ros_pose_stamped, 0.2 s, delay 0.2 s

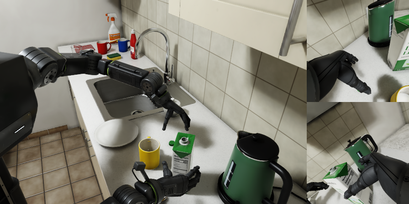R 532 212 161, -10 97 -24, 100 10 0, 81, tips 13 -10 103, 18 89 104, 3 90 105, -11 90 102, -24 88 86. L 452 446 114, 10 -35 -93, -91 -40 6, 78, tips 13 6 104, 17 -85 105, 4 -85 105, -10 -85 102, -23 -84 88. Camera 640 -293 706, -30 79 -53, 94 35 -1
right_pose: {position: {x: 0.5324, y: 0.2120, z: 0.1606}, orientation: {x: -0.528, y: -0.583, z: -0.414, w: 0.457}}
right_gripper: {position: 0.0806}
right_thumb: {thumb_x: 0.0126, thumb_y: -0.0104, thumb_z: 0.1033}
right_index: {index_x: 0.0177, index_y: 0.0890, index_z: 0.1043}
right_middle: {middle_x: 0.0033, middle_y: 0.0896, middle_z: 0.1053}
right_ring: {ring_x: -0.0105, ring_y: 0.0899, ring_z: 0.1022}
right_little: {little_x: -0.0236, little_y: 0.0879, little_z: 0.0857}
left_pose: {position: {x: 0.4516, y: 0.4456, z: 0.1140}, orientation: {x: 0.826, y: -0.533, z: 0.138, w: 0.124}}
left_gripper: {position: 0.0785}
left_thumb: {thumb_x: 0.0127, thumb_y: 0.0064, thumb_z: 0.1044}
left_index: {index_x: 0.0173, index_y: -0.0847, index_z: 0.1055}
left_middle: {middle_x: 0.0035, middle_y: -0.0847, middle_z: 0.1053}
left_ring: {ring_x: -0.0103, ring_y: -0.0854, ring_z: 0.1022}
left_little: {little_x: -0.0234, little_y: -0.0840, little_z: 0.0879}

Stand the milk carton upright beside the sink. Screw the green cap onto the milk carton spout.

right_pose: {position: {x: 0.5324, y: 0.2116, z: 0.1606}, orientation: {x: -0.529, y: -0.583, z: -0.414, w: 0.457}}
left_pose: {position: {x: 0.4366, y: 0.4684, z: 0.0966}, orientation: {x: 0.861, y: -0.507, z: 0.029, w: 0.021}}
left_gripper: {position: 0.0787}
left_index: {index_x: 0.0174, index_y: -0.0846, index_z: 0.1053}
left_middle: {middle_x: 0.0036, middle_y: -0.0856, middle_z: 0.1049}
left_ring: {ring_x: -0.0103, ring_y: -0.0852, ring_z: 0.1022}
left_little: {little_x: -0.0234, little_y: -0.0843, little_z: 0.0877}
